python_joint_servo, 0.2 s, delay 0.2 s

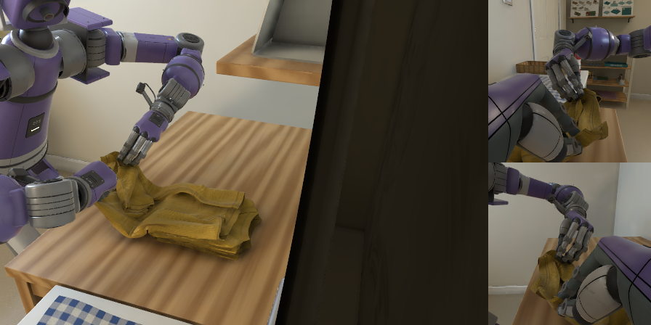R joints 75 65 -46 105 137 -79 -42, 364 -164 112, -54 39 -74, 23 92 32, 0, tips 15 38 124, 22 50 126, 6 50 126, -12 46 122. L joints 111 59 -96 132 115 -21 -6, 338 -13 113, -38 -55 -74, -53 79 -32, 0, tips 15 -37 125, 21 -52 126, 3 -50 127, -13 -47 121. Torso joints 324. Base. Camera 933 -708 592, -32 81 -49, 92 38 3
right.servo_j([1.307, 1.135, -0.809, 1.833, 2.391, -1.378, -0.731])
right.gripper.move(0.000)
right.move_thumb(0.015, 0.038, 0.124)
right.move_index(0.022, 0.050, 0.126)
right.move_middle(0.006, 0.050, 0.126)
right.move_ring(-0.012, 0.046, 0.122)
left.servo_j([1.929, 1.033, -1.678, 2.298, 2.008, -0.368, -0.098])
left.gripper.move(0.000)
left.move_thumb(0.015, -0.037, 0.125)
left.move_index(0.021, -0.052, 0.126)
left.move_middle(0.003, -0.050, 0.127)
left.move_ring(-0.013, -0.047, 0.121)
torso.move(0.324)
base.move(0.000, 0.000, 0.000)

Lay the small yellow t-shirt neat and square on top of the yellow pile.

right.servo_j([1.391, 1.129, -0.846, 1.802, 2.353, -1.357, -0.423])
right.move_thumb(0.020, 0.076, 0.104)
right.move_index(0.018, 0.026, 0.113)
right.move_middle(0.005, 0.037, 0.118)
left.servo_j([2.082, 1.020, -1.779, 2.280, 1.946, -0.353, 0.300])
left.move_thumb(0.020, -0.076, 0.104)
left.move_index(0.019, -0.029, 0.114)
left.move_middle(0.005, -0.035, 0.119)
